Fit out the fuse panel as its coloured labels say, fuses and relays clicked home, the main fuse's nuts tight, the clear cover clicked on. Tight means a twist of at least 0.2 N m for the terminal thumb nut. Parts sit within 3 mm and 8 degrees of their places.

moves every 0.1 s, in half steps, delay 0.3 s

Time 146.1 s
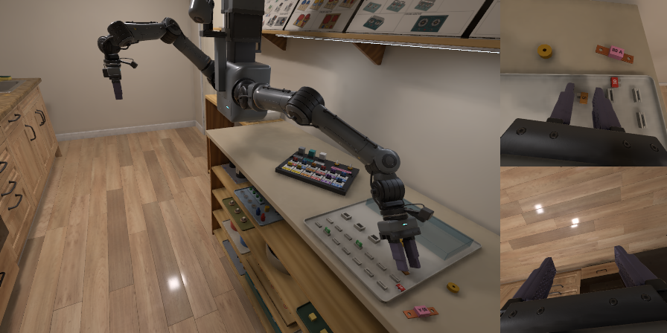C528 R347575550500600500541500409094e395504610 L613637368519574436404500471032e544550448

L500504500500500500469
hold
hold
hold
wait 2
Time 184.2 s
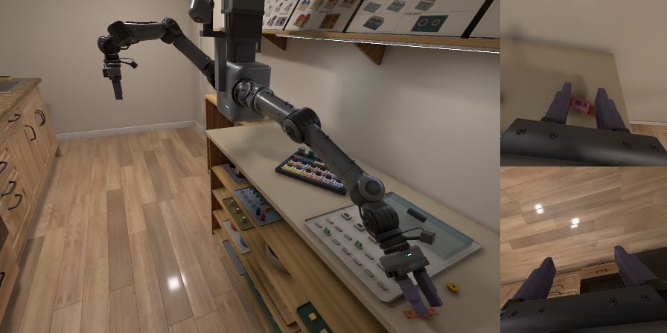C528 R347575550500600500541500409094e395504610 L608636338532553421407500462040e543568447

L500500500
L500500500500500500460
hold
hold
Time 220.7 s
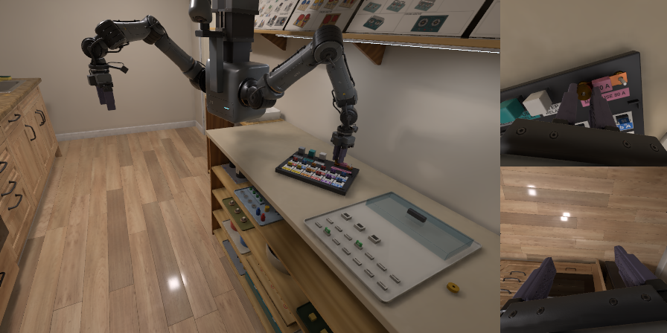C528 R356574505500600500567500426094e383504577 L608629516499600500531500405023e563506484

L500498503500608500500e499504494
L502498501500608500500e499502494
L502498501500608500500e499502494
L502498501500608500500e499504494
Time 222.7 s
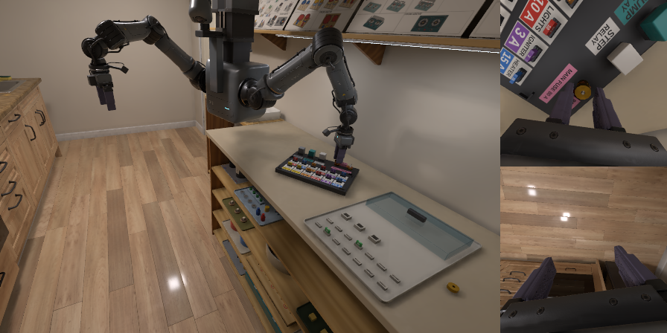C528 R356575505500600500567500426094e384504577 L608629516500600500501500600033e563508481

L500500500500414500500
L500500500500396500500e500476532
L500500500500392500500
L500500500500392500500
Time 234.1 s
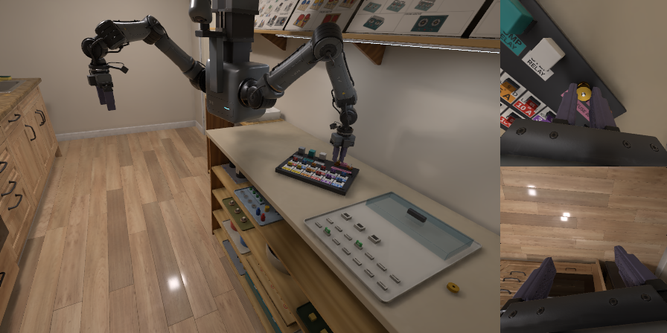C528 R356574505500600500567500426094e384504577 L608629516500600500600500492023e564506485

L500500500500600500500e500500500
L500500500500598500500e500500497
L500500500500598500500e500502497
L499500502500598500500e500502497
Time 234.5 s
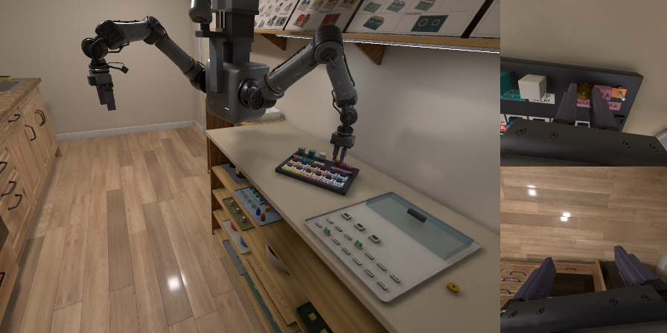C528 R356575505500600500567500426094e384504577 L608629516499600500567500426023e563506485

L499500502500598500500e499502494
L499500502500598500500e499502494
L499500502500598500500e499504494
L499500502500600500500e499504494
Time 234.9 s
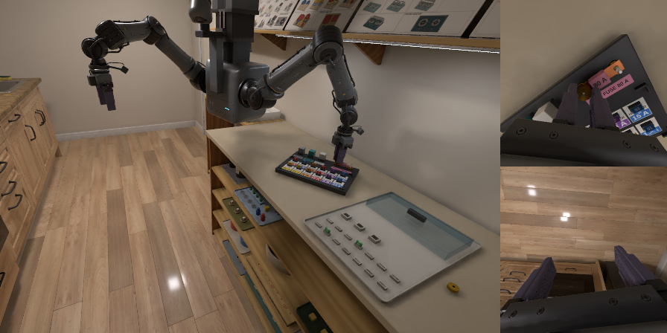C528 R356574505500600500567500426094e384504577 L608629516499600500499500400023e563507484

L500500503500592500500e501502496
L500498503500556500500
L500498503500520500500
hold
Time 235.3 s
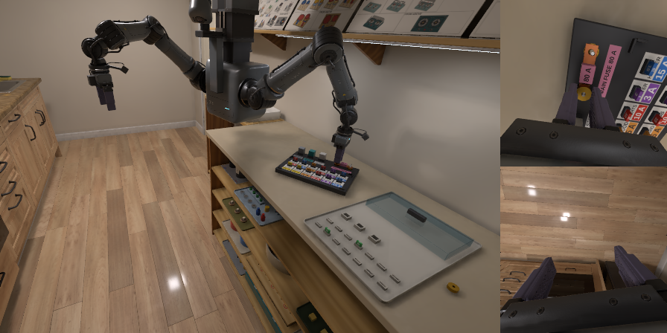C528 R356574505500600500567500426094e384504577 L608630515500600500431500428023e563507482

hold
L500498503500514500500
L500498503500528500500e498500499
L500498503500534500500
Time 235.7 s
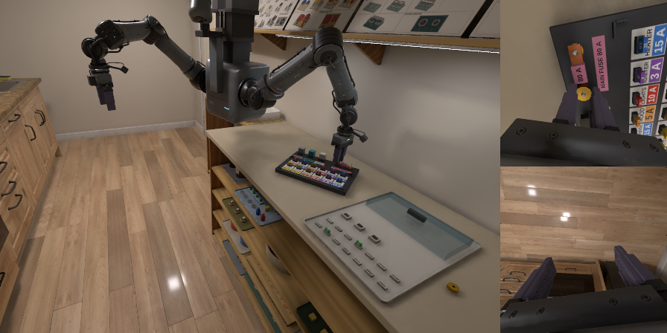C528 R356574505500600500567500426094e383504577 L608630515500600500419500441023e563508482

L500498503500536500500e500500500
L500498503502536501500
L500498503502536501500e498500499
L500498503500536500500
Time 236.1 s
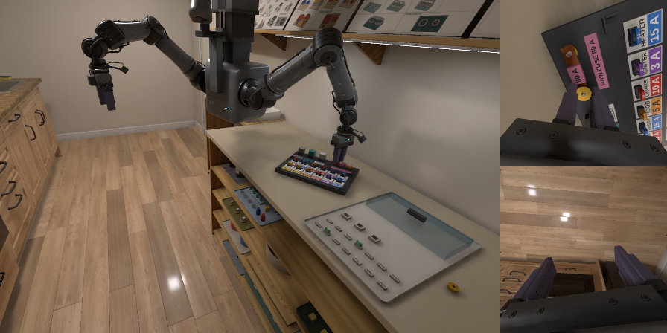C528 R356575505500600500567500426094e384504577 L608630515500600500409500459023e563508482

L500498503500536500500e500500500
L500498503501536498500
L500498503501536498500e498498499
L502498504500536500500
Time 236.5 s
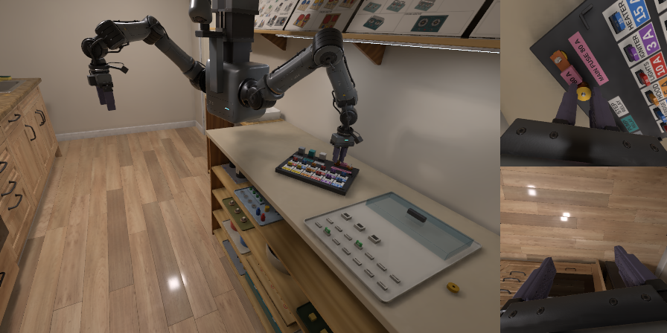C528 R356575505500600500567500426094e384504577 L608630515500600500401500486023e563508481

L502498504500536500500e500500500
L502498504503536500500
L502498504503536500500e497498498
L502498504501536498500
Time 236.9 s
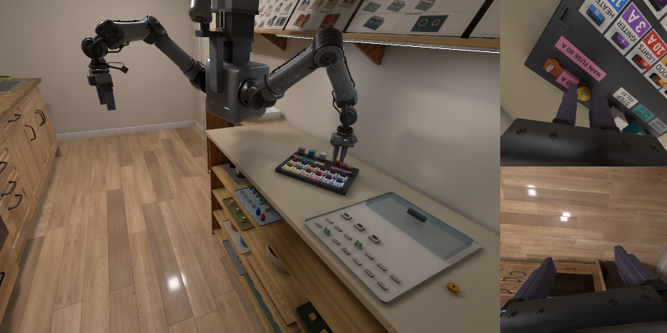C528 R356574505500600500567500426094e383504577 L607630515500600499401500514023e563509481

L502498504500536500500e499498502
L502498504500528500500
L502498504501518498500
L500500500500498500500
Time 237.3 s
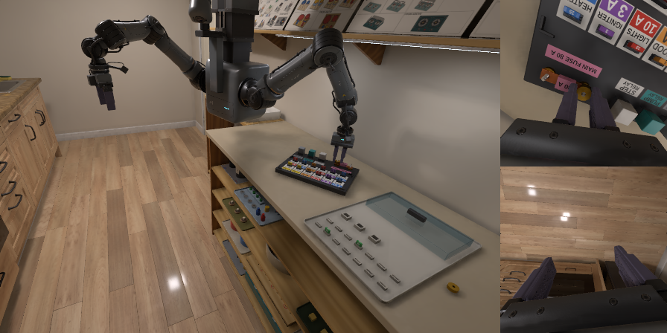C528 R356574505500600500567500426094e384504577 L607630515500600500408500539023e563509481

hold
hold
hold
hold
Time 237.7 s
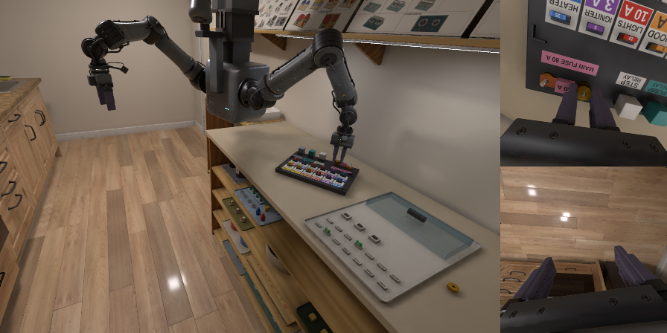C528 R356574505500600500567500426094e384504577 L608630516500600500411500545023e563509481

L500500500500514500500e501490513
L500500500500528500500
L500500500500534500500e499496504
L500500500500532500500
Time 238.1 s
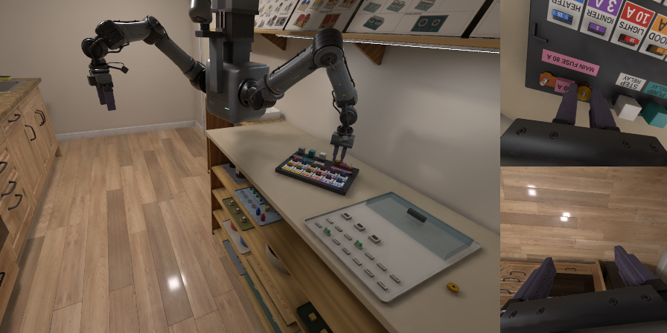C528 R356574505500600500567500426094e384504577 L608630516500600500412500548023e563508482

R500500500 L500500500500522500500
L500500500
hold
hold
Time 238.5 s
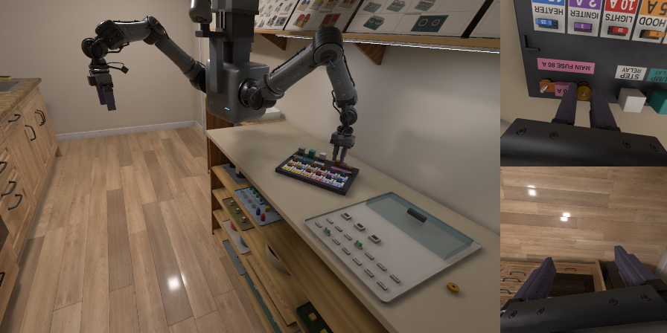C528 R356575505500600500567500426094e384504577 L608630516500600500424500564024e563507483

L500500500500502500512
hold
hold
hold
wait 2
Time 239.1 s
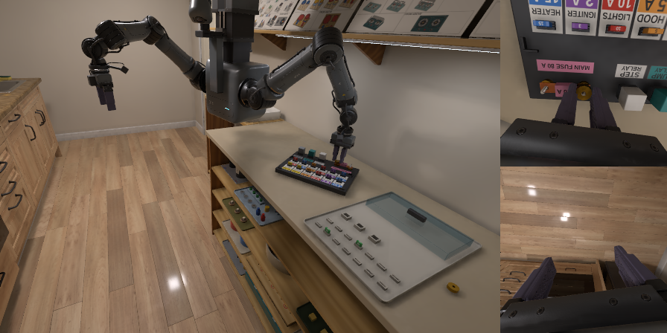C528 R356575505500600500567500426094e384504577 L608630516500600500424500565035e563508483

L500494500
L500482500
L499464494500500500494
L498446486
L495434465e444472485
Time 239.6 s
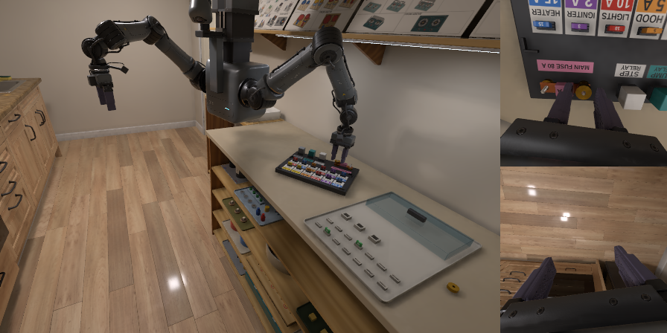C528 R356575505500600500567500426094e384504577 L608628516500600500424500566036e562507483

L492430438e432490457
L490436414e428512432
L489446399e433530425
L488458389e439536434
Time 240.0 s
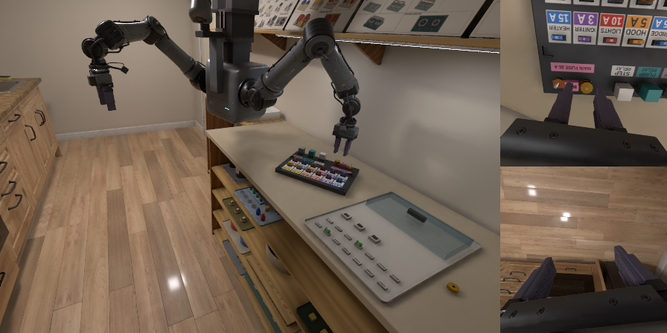C528 R356575506500600500567500426094e384504577 L607614508500600500424500565030e550502478

L488468386e445534449
L486474385e453516469
L486478382e460500487
L487484380e469508485
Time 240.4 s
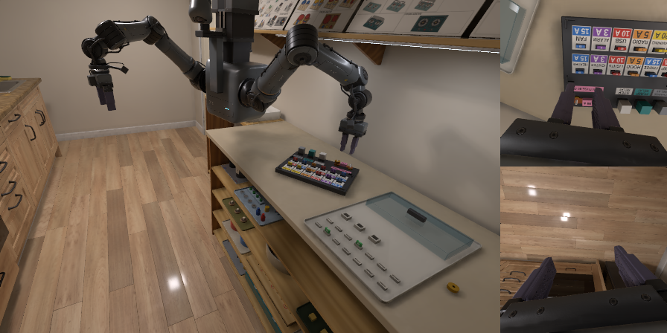C528 R356575505500600500567500426094e384504577 L604604484500600501424500565030e536508463

L487488380e478510487
L487492380e486502495
L487494380
L486498382
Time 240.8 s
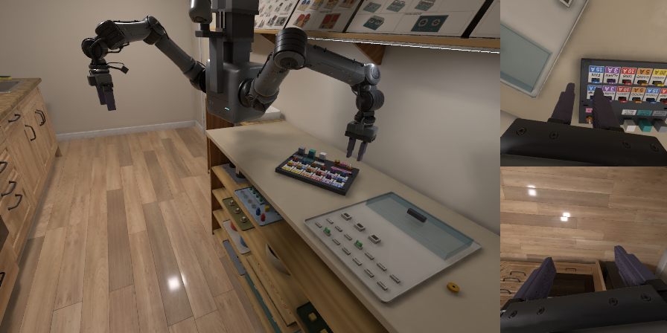C528 R356575505500600500567500426094e384504577 L601600458500600501424500565030e528510460

L487502380
L488508389
L490510404
L492514425
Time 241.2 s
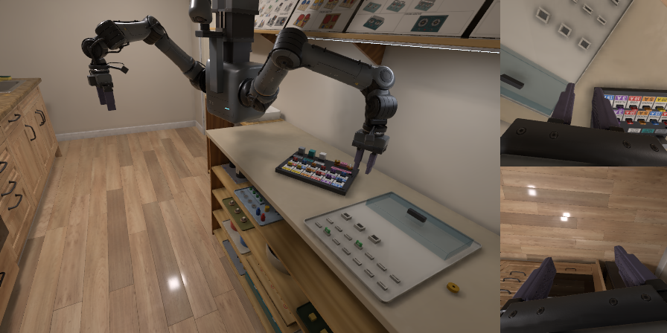C528 R356575505500600500567500426094e384504577 L598600432500600500424499565030e530510460

L495520448
L498518469
L499508487
hold
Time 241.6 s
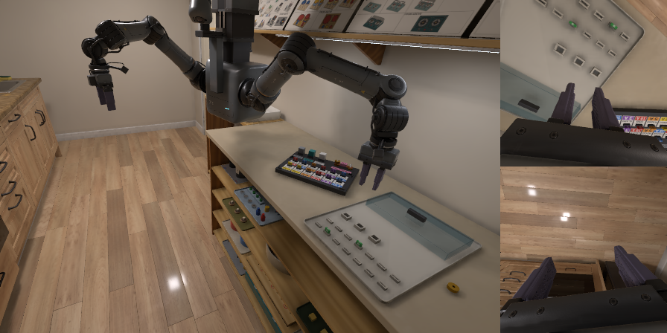C528 R356575505500600500567500426094e384504577 L596603415500600500424500565030e535514459

hold
hold
B505499500
B510497500
B509497500
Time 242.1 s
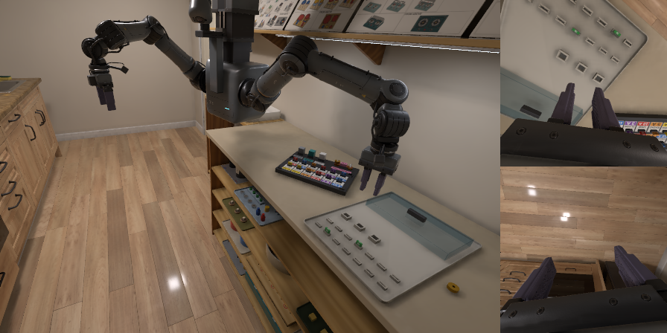C528 R356575505500600500567500426094e384504577 L596604413500600500424500565030e536515459

hold
hold
hold
hold
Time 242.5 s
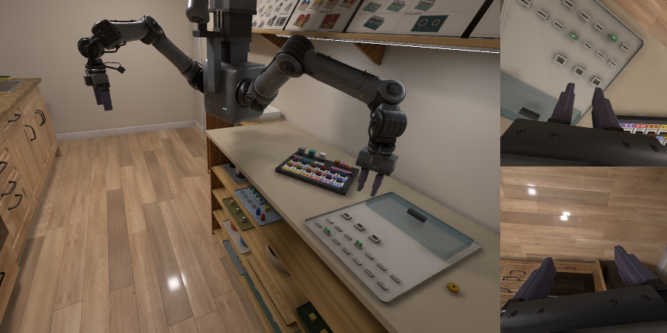C528 R353574504500600500567500426094e381504576 L592604411500600500424500566030e533514457

hold
hold
R500504500 L500504500
R500516500e500516500 L500516500e500516500
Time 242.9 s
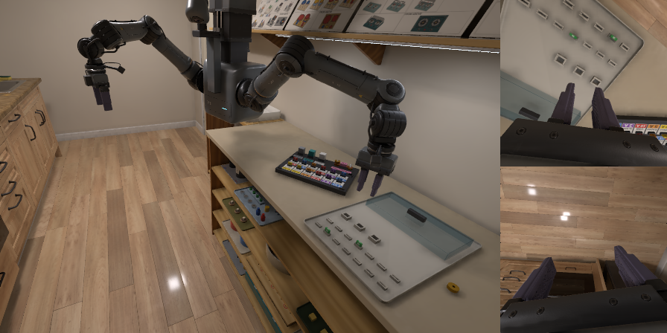C528 R353575504500600500567500426094e381504576 L593604412500600500424500565030e533514457

R500532500e500534500 L500532500e500534500
R502544501e500542500 L500544500e500542500
R500544500e499542502 L500544500e500542500
R500536500e503540500 L500536500e499538502
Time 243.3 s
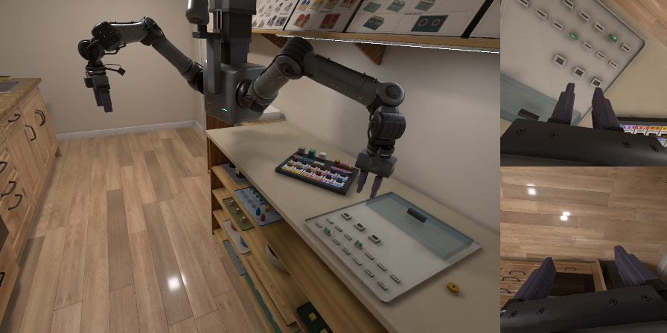C528 R353579504500600500567500426094e380507576 L593608412500600500424500565030e533518457

R500522500e503526500 L500522500e499526502
L500506500
hold
hold
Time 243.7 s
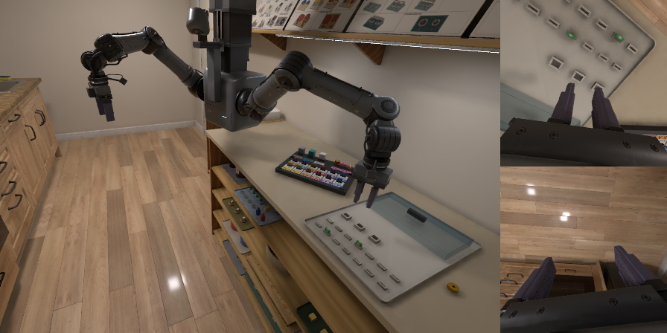C528 R353586504500600500567500426094e381516576 L593616412500600500424500565030e533526457

hold
hold
L510502485495490504510
L521504471490480507500
L530508458486472510500
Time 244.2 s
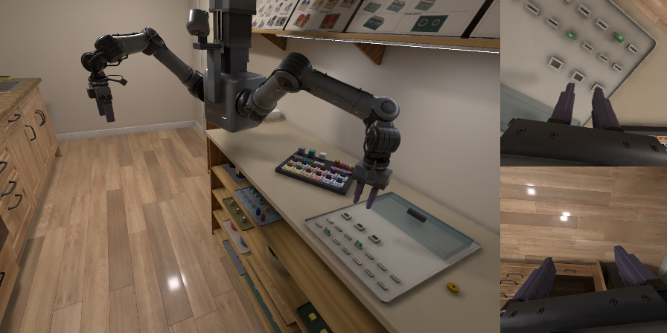C528 R353586504500600500567500426094e381515576 L593615412500600500424500565030e533526457

L537508445482466512500
L546510435476462513500
L554512428472456512500
L557512423469452510500
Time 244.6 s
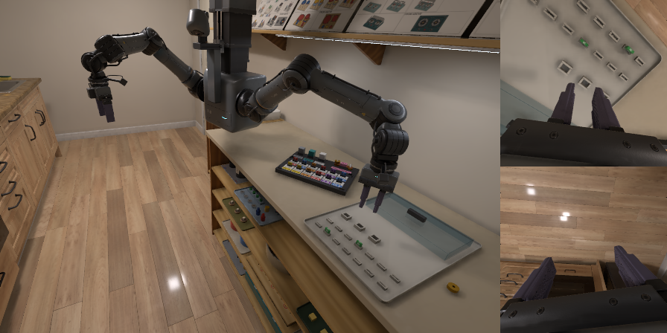C528 R353586504500600500567500426094e381515576 L598617404495599491415500552034e547529461

L558512421468452507500
L560512422469452502500
L562514424468452500500
L562514424468452497500
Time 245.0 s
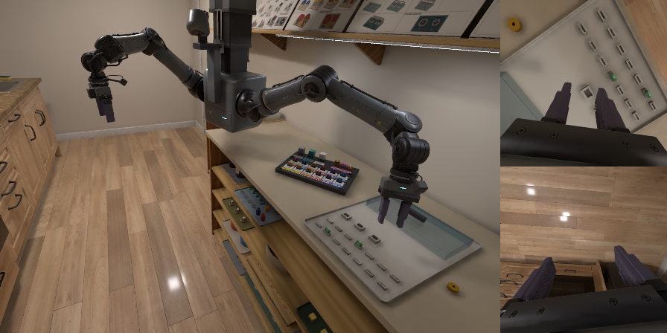C528 R353586504500600500567500426094e381515576 L610619388493595469402499521040e561538465

L563516425467452494500
L564520428467452491500
L561524431468454490500
L554528441474458489500
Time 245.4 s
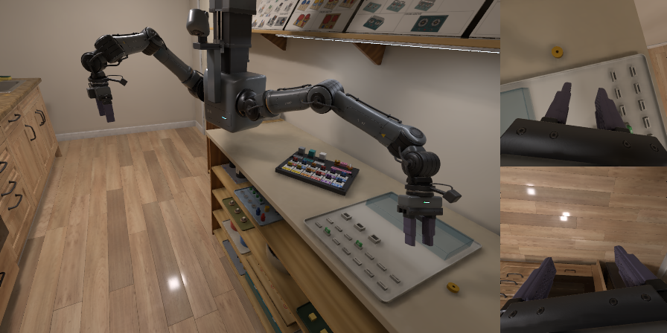C528 R353586504500600500567500426094e381515576 L623622372508585448401500485040e565548464

L545530454478462487500
L532528472482468487500
L521524488485476490500
L511514495493486493500
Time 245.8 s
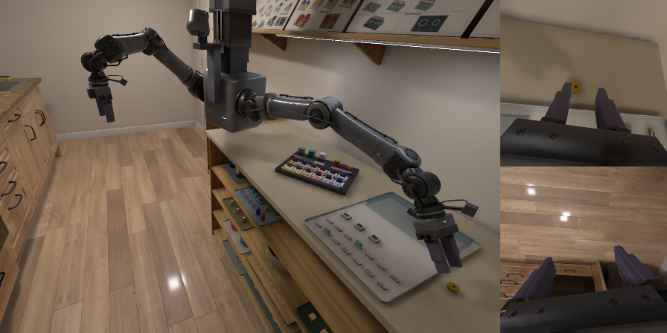C528 R353586504500600500567500426094e381515576 L635628358532572438411499454040e564563459

hold
L501500498498500499500
hold
hold
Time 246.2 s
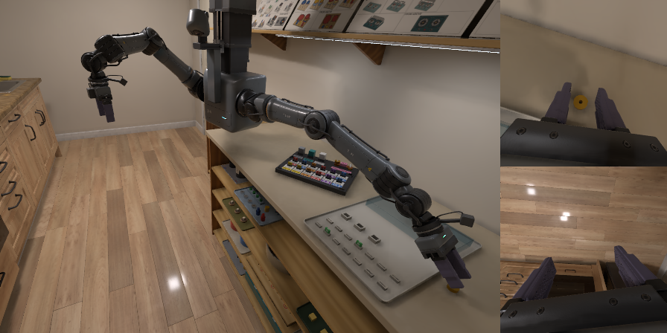C528 R353586504500600500567500426094e381515576 L639632355545564438419500441040e563567458

L499512502
L500526503
L500530503
L500522500
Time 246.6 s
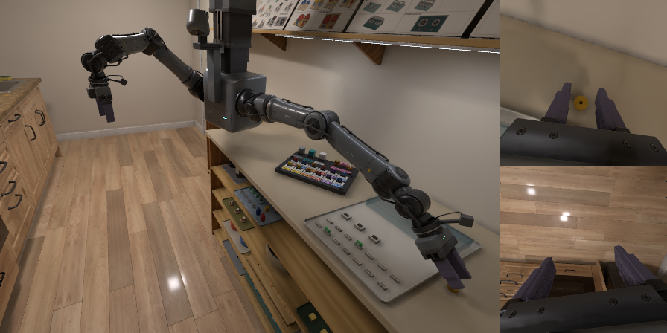C528 R353586504500600500567500426094e381515576 L639632355545564438419500441040e563568458

L500510500
L500504500
hold
L500500500502500501460
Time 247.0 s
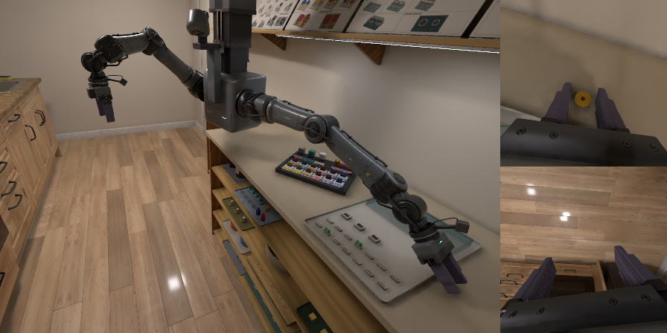C528 R353586504500600500567500426094e381515576 L639638355545564438419500441040e564572459

hold
hold
hold
hold
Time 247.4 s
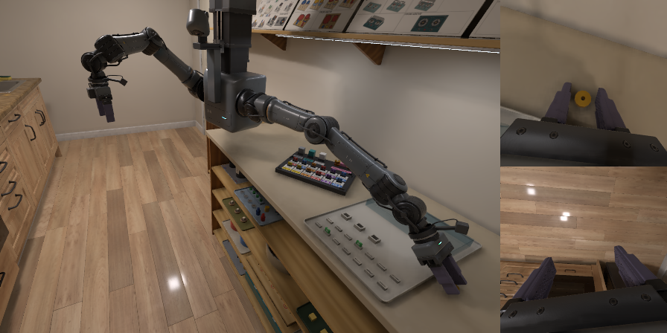C528 R353586504500600500567500426094e381515576 L639638355545565438419500441040e564572459

hold
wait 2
L500490500
L499476502500498500500
L498456516500488500500
